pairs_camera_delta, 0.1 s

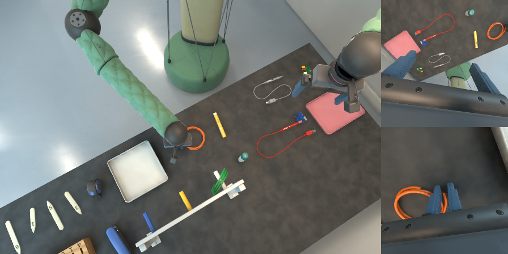R -51 86 1109, 0 30 95, -100 8 -2, 14. L 358 -87 709, 0 29 96, -98 -18 6, 110. Camera 1896, 0 -29 -96

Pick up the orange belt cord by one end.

R: position x=-6 y=-5 z=+2 rotation rx=+0.6 ry=+0.1 rz=+0.5 grip=+1 | L: position x=+0 y=+1 z=+0 rotation rx=+0.0 ry=+0.0 rz=+0.0
